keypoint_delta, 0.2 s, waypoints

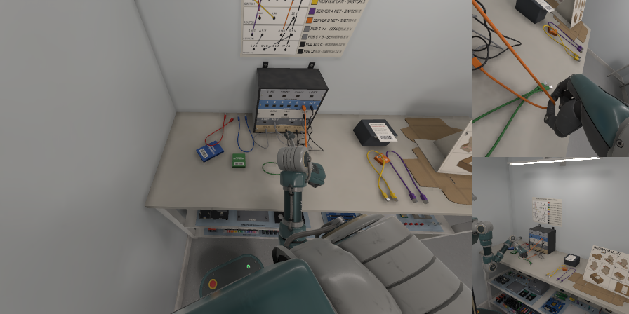R 264 577 301, 0 100 9, 100 -1 6, 0, tips 17 42 106, 20 50 107, 7 44 63, -10 41 57, -22 41 52. Base. Camera 633, 0 82 57, 100 0 0

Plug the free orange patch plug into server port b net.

R500510476499500500499500500t504519487i504483487m500501499r499501499l500500500 B500500498
